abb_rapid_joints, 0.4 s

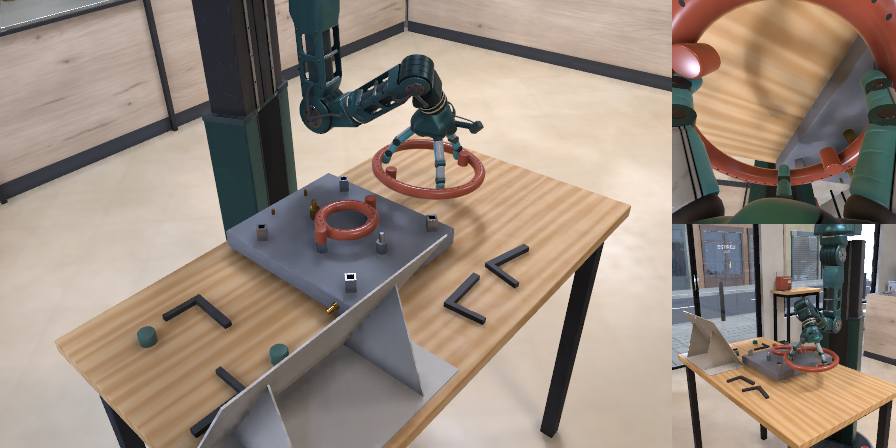R joints 14 -7 132 37 -112 125, 320 -7 110, -7 -5 -100, -50 -86 8, 148, tips 0 -98 144, 82 47 148, -83 48 146. Torso joints 751. Base. Camera 584 -1194 809, -31 76 -57, 94 35 -5
MoveAbsJ [14.3,-6.7,132.2,37.3,-111.5,125.3], vmax, fine, tool0;
g_MoveTo 147.8;
Set_thumb [0.0,-98.3,144.3];
Set_index [82.3,47.5,147.6];
Set_middle [-83.2,48.0,146.4];
Set_torso [750.8];
Set_base [0.0,0.0,0.0];

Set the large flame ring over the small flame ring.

MoveAbsJ [30.9,-4.0,133.7,34.8,-112.4,131.9], vmax, fine, tool0;
Set_thumb [0.0,-117.3,130.6];
Set_index [98.5,57.6,134.5];
Set_middle [-98.8,57.4,133.9];
Set_base [0.1,0.0,0.0];
